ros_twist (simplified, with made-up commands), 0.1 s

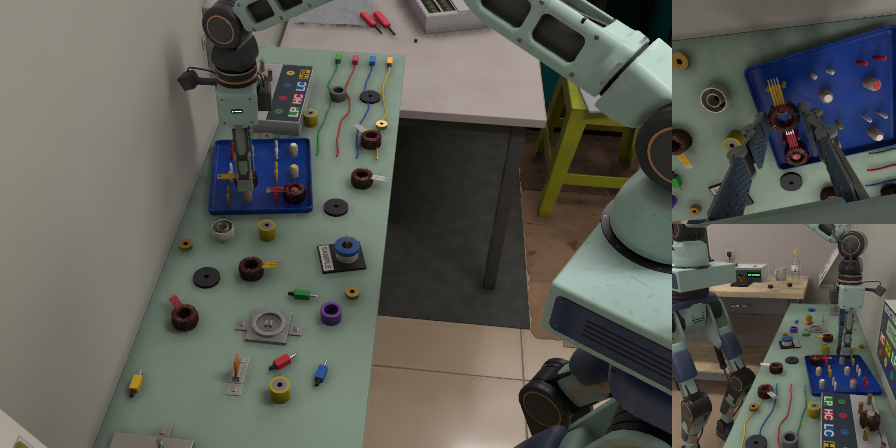R 679 63 68, 0 0 -100, 64 -77 0, 39. Camera -100 834 933, 45 -59 -67, -79 -61 1

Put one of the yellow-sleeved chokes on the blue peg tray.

twist: {linear: {x: -0.007, y: 0.009, z: -0.030}, angular: {x: 0.00, y: 0.00, z: 0.00}}
gripper: {position: 0.000}
